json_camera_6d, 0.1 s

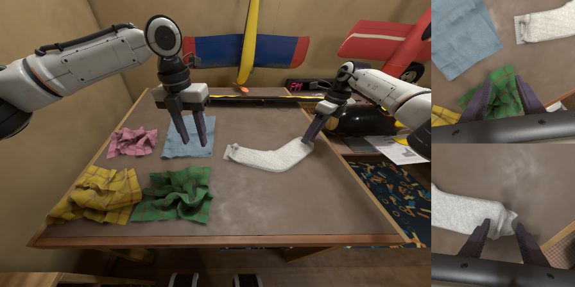R 396 -23 611, -11 76 64, 81 -31 50, 54. L -64 -10 441, 13 73 67, 94 12 -32, 50. Base. Head 0 45. Camera 1227, 0 -71 -71
{"right": {"position": [0.396, -0.023, 0.611], "rotation": [-0.578, -0.575, 0.580, 0.809, -0.311, 0.498], "gripper": 0.054}, "left": {"position": [-0.064, -0.010, 0.441], "rotation": [0.321, -0.669, 0.671, 0.938, 0.125, -0.324], "gripper": 0.050}, "base": [0.000, 0.000, 0.000], "head": [0.002, 0.786]}

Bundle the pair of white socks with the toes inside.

{"right": {"position": [0.393, -0.015, 0.616], "rotation": [-0.573, -0.580, 0.579, 0.812, -0.304, 0.499], "gripper": 0.054}, "left": {"position": [-0.064, -0.009, 0.441], "rotation": [0.321, -0.669, 0.671, 0.938, 0.125, -0.324], "gripper": 0.050}, "base": [0.000, 0.000, 0.000], "head": [0.005, 0.785]}
